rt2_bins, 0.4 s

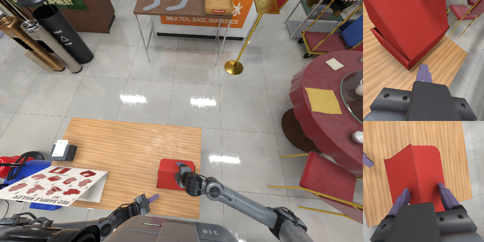R 204 24 992, 22 38 -90, 97 1 24, 75. L 46 143 897, 37 -64 -67, -83 -56 7, 0. Base. Head 6 69. Camera 216 6 1769, 36 4 -93, 10 -100 0

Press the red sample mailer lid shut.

0 128 128 127 129 130 128 52 135 64 102 141 122 132 255 128 128 128 128 128
